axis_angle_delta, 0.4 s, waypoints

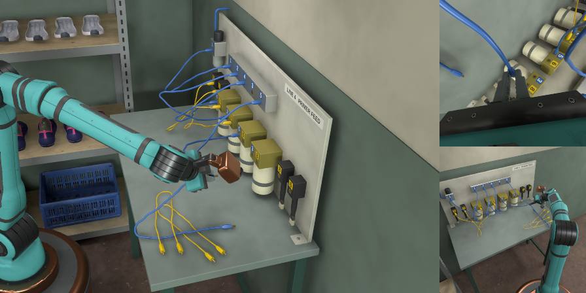R 679 -320 146, 66 43 -61, 7 79 62, 11. Camera 277 -1407 983, 31 79 -53, 93 -35 2

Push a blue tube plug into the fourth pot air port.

position: 10.7 4.9 0.9; rotation: 0.99 -0.11 0.08 11.6; gripper: 0.0
